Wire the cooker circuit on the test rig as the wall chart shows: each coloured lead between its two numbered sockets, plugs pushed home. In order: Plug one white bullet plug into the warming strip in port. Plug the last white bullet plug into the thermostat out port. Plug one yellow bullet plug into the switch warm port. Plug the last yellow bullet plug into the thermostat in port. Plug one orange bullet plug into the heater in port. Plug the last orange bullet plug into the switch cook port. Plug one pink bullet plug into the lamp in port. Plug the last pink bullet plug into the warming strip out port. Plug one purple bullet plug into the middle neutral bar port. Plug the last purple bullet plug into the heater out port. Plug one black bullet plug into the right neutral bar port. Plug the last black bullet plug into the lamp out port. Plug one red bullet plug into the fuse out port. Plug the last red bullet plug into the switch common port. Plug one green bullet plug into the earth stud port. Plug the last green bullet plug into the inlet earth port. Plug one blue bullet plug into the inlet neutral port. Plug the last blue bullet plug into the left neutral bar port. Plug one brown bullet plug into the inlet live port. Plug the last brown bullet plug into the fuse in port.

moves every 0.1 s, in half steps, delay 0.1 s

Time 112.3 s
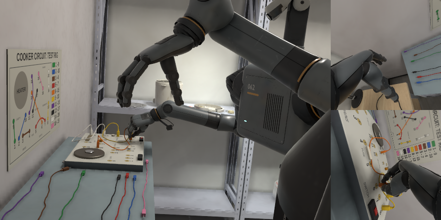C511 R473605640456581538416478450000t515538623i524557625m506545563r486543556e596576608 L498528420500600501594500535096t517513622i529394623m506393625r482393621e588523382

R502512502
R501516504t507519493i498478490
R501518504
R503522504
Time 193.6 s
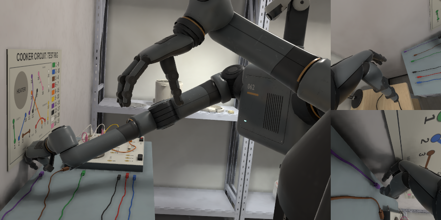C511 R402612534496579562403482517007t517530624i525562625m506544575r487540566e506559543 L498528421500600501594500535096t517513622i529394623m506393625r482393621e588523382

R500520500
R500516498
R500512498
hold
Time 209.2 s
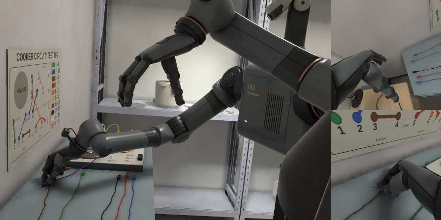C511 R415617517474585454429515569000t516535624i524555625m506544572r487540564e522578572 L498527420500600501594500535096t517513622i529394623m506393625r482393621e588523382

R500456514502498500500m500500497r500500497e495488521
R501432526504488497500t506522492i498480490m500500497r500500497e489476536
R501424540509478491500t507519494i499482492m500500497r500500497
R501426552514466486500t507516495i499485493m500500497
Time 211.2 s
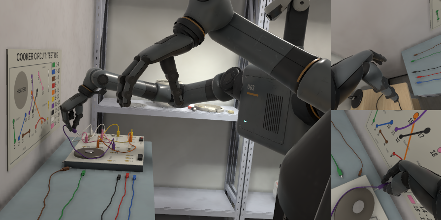C511 R418584576502600509414507449000t510538623i524554625m506545563r486543556e524549607 L498528421500600501594500535096t517513622i529394623m506393625r482393621e588523382

R513506567506456531500
R513512567507458533500
R513516567505460536500
R514524561503462538500t511523491
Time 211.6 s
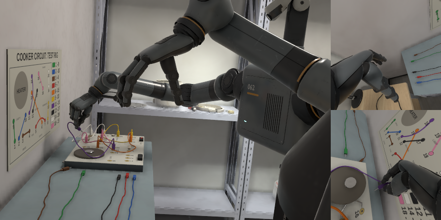C511 R420586592473596510439491421000t510538623i524554625m506545563r486543556e534549615 L498528421500600501594500535096t517513622i529394623m506393625r482393621e588523382

R514532557503464538500
R511544549503466538500
R509554537503472534500
R505552520501484520500
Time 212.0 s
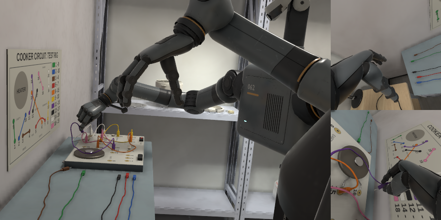C511 R422592604445583501467478408000t510538623i524554625m506545563r486543556e541558615 L498527421500600501594500535096t517513622i529394623m506393625r482393621e588523382

R501542508501494506500t510520492i498480490
R500522500t510513496i499486494
R502510500t509511497i499489496
R502502500502500500500
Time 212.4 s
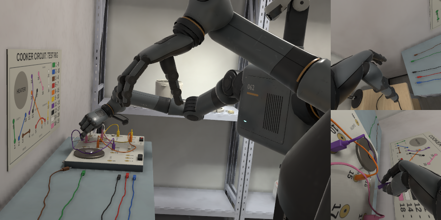C511 R422601607437578496476476406000t511537623i524554625m506545563r486543556e541563612 L498528421500600501594500535096t517513622i529394623m506393625r482393621e588523382

hold
Rt504513497i499487495
hold
hold
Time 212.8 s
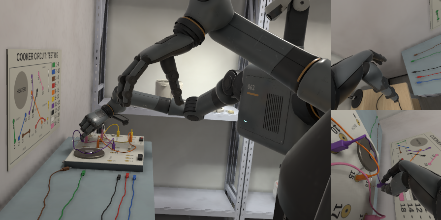C511 R422601607438578497476476406000t515536624i524556626m506545563r486543556e541563612 L498527421500600501594500535096t517513622i529394623m506393625r482393621e588523382

hold
R500500502494500499500t503512496
R501502506486500498500
R501504506484500498500
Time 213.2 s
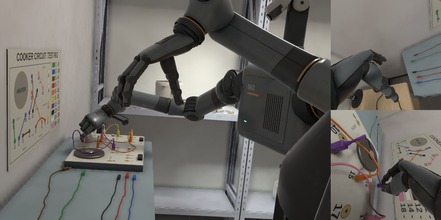C511 R422601607438578495475475406000t514536624i524556626m506545563r486543556e541563612 L498528421500600501594500535096t517513622i529394623m506393625r482393621e588523382

R501502504484500498500
R503502504484500498500
R503502504486500498500
R502506502492500499500
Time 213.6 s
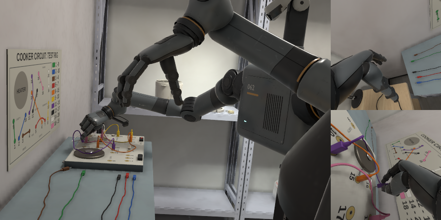C511 R422601608439578486475464410000t514537624i524556626m506545563r486543556e538563610 L498528421500600501594500535096t517513622i529394623m506393625r482393621e588523382

R500508500t502512496
R500510500
R500508500
R500506500
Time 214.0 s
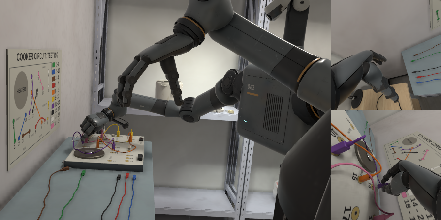C511 R423603608439578483475461412000t512537623i524556625m506545563r486543556e537564609 L498528421500600501594500535096t517513622i529394623m506393625r482393621e588523382

hold
Rt504512496i499486494
Rt505514496i499484493
R500502502t505518494i498481491
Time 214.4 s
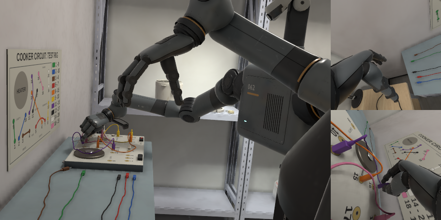C511 R423603608439578483475461412000t512538623i524556625m506545563r486543556e537564608 L498528420500600501594500535096t517513622i529394623m506393625r482393621e588523382

R500498502t506520493i498479490
R500492502498500500500t506522492i498477489
R502490502492500499500t507515495i499484493
R502494502484500500500t507510497i499490496
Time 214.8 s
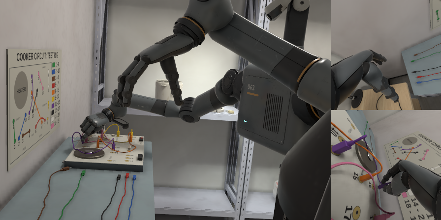C511 R423603608439578482475460412000t509538623i524554625m506545563r486543556e537564609 L498528421500600501594500535096t517513622i529394623m506393625r482393621e588523382

R502498502482498500500t508510497i499490496
R500500502484498500500
R500498502488500500500t506512497
R500500500494500499500
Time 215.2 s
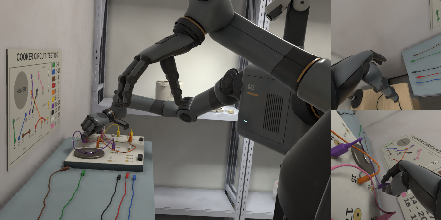C511 R423602608440575473475450417000t511537623i524554625m506545563r486543556e534563607 L498527421500600501594500535096t517513622i529394623m506393625r482393621e588523382

R502500500
hold
hold
hold
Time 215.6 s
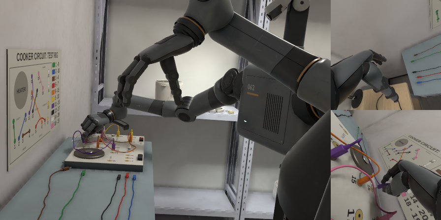C511 R423602608440575471475448418000t511537623i524555625m506545563r486543556e533563607 L498528421500600501594500535096t517513622i529394623m506393625r482393621e588523382

R500500500498500500500
R500500498496500501500
R500504498
R500506500
R500508500
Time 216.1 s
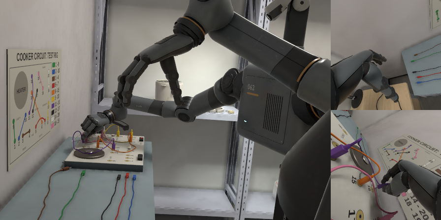C511 R423602608440574470475447419000t511537623i524555625m506545563r486543556e532563606 L498528421500600501594500535096t517513622i529394623m506393625r482393621e588523382

R500508500
R500506500
hold
hold
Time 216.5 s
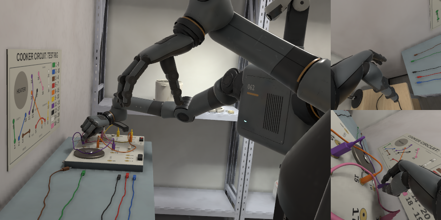C511 R423604608440574469475446419000t511537623i524555625m506545563r486543556e532563605 L498528421500600501594500535096t517513622i529394623m506393625r482393621e588523382

R500502500t505514495i499486494
Rt505513496i499488495
Rt506515496i499485494
Rt505511497i499488495
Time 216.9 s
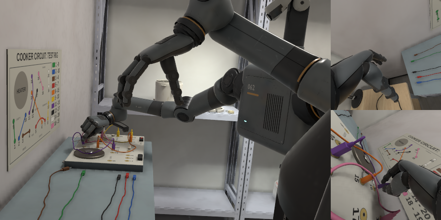C511 R423604608440574469475447419000t511537623i524555625m506545563r486543556e531563605 L498528421500600501594500535096t517513622i529394623m506393625r482393621e588523382

Rt506513496i499486494
Rt505511497i499488495
R506502499t506512496i499487495
R512504500t506515496i499485494
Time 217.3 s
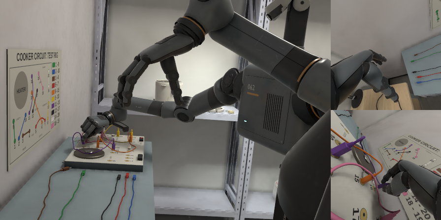C511 R423604608440574469475447419000t511537623i524555625m506545563r486543556e531563605 L498528421500600501594500535096t517513622i529394623m506393625r482393621e588523382

R514506500498500500500t506517494i499483492
R512506500t506518494i498480491
R506508499t507520492i498478489
R502510500t508522492i498476488
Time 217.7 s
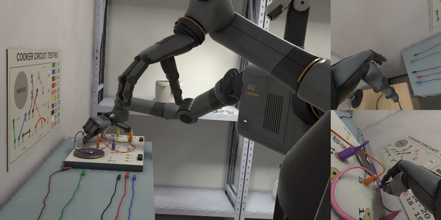C511 R426604608440574469475446420000t510539623i524555625m506545563r486543556e535565607 L498527421500600501594500535096t517513622i529394623m506393625r482393621e588523382

Rt509521492
hold
hold
R501508506492502501500t511521492i498475487
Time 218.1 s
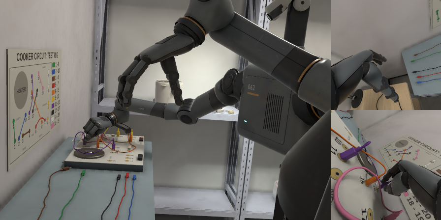C511 R426605608440573469476446420000t509540622i524555625m506545563r486543556e535565606 L498528420500600501594500535096t517513622i529394623m506393625r482393621e588523382

R501510508484502502500t511522491i498474486
R501514506486500502500i498473486
R499516504
R498516502
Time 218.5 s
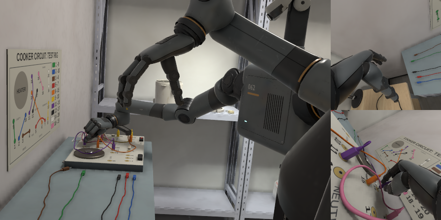C511 R426606608438570463476439424000t509540622i524555625m506545563r486543556e532564605 L498527420500600501594500535096t517513622i529394623m506393625r482393621e588523382

R498520502
R498524502
R499526504
R497526505t513520492
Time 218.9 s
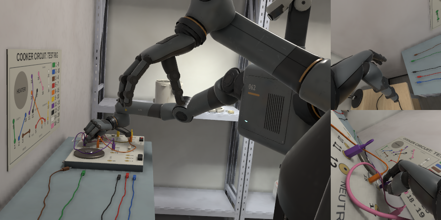C511 R426607609438569463477438425000t508542621i524555625m506545563r486543556e529563604 L499527420499600501594500535096t517513622i529394623m506393625r482393621e588523382

R497528505
R498528502
R497522505t511520492i498473486
hold
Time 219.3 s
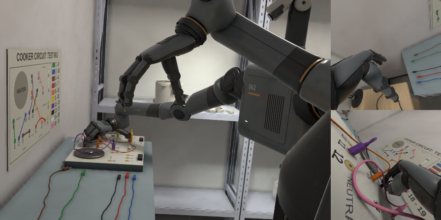C511 R426609609438569462477438425000t508544621i524556625m506545563r486543556e527561603 L499527420499600501594500535096t517513622i529394623m506393625r482393621e588523382

hold
R496516503
R496508503
R498502500502502498500
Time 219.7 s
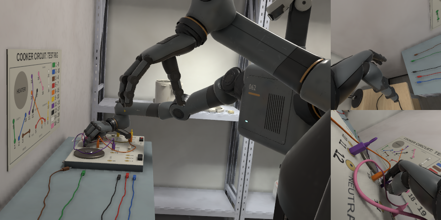C511 R426609609438569462477438425000t507545620i524556626m506545563r486543556e527561602 L499527420499600501594500535096t517513622i529394623m506393625r482393621e588523382

R498498500
hold
hold
hold
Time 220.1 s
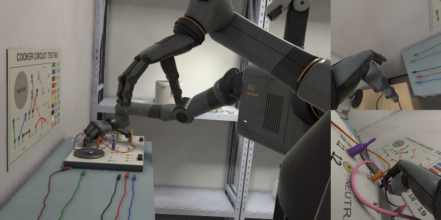C511 R426608609439570463476439425000t507544621i524555625m506545563r486543556e530564604 L498527420500600501594500535096t517513622i529394623m506393625r482393621e588523382

R500500500500500500500
hold
hold
hold
R500500500
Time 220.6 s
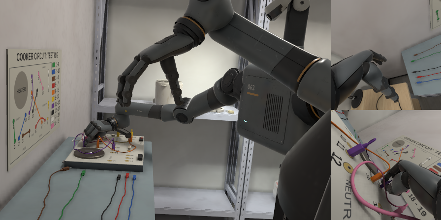C511 R426608608439570463476439425000t507544621i524555625m506545563r486543556e531564604 L498527421500600501594500535096t517513622i529394623m506393625r482393621e588523382

hold
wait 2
Rt511520492
R498500502t511512496i499483492m500499503r500499503
Rt509498500i500498497m500500506r500497506
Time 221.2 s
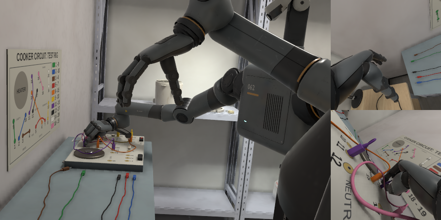C511 R426608608439570463476439425000t507543621i524555625m506545563r486543556e531564604 L498528421500600501594500535096t517513622i529394623m506393625r482393621e588523382

R498500502t507489502i501507500m500498508r500497507
R498500502t507488502i501508500m500500506r500499507
Rt507489502i501507500m500500506
Rt507491501r500501503
